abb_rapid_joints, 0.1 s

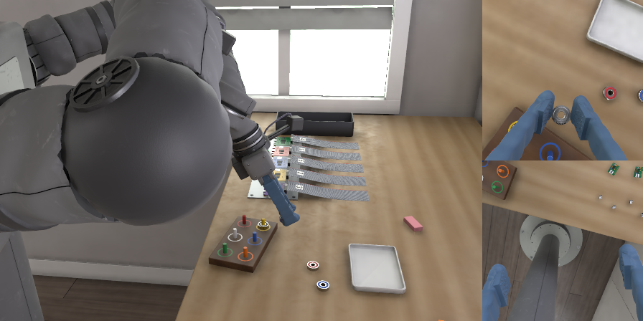R joints 104 33 -71 127 -111 130 -138, 327 -94 293, 0 0 -100, 19 -98 0, 124. L joints 107 30 -120 117 -136 75 -105, 538 106 77, 43 0 -90, 0 -100 0, 20. Camera 384 -683 560, 8 91 -42, 99 -10 -3
T_ROB_R: MoveAbsJ [103.8,32.9,-70.9,127.2,-110.7,129.5,-138.1], vmax, fine, tool0;
T_ROB_R: g_MoveTo 124.0;
T_ROB_L: MoveAbsJ [106.6,29.8,-120.4,117.3,-136.1,75.1,-105.4], vmax, fine, tool0;
T_ROB_L: g_MoveTo 20.4;

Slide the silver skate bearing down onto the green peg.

T_ROB_L: MoveAbsJ [107.8,28.4,-120.3,126.3,-139.8,80.1,-97.6], vmax, fine, tool0;
T_ROB_L: g_MoveTo 12.2;
